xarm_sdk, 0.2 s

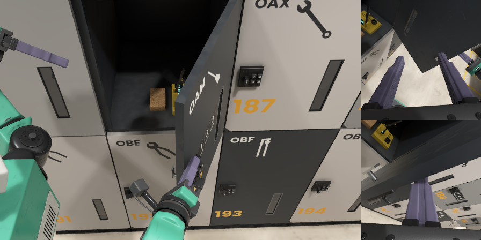R 465 125 370, 32 91 -27, 62 1 79, 0. L 184 269 552, 77 15 -61, 51 -73 46, 58. Camera 422 -297 999, 2 66 -75, 100 -3 0
right.set_servo_cartesian([464.9, 125.3, 370.2, 108.6, -33.7, 149.9])
right.set_gripper_position(0)
left.set_servo_cartesian([183.9, 269.0, 551.9, 143.1, -39.8, 60.6])
left.set_gripper_position(615)

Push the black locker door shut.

right.set_servo_cartesian([418.8, 145.7, 370.5, 109.8, -34.4, 152.7])
left.set_servo_cartesian([184.3, 269.2, 551.9, 143.1, -39.8, 60.6])
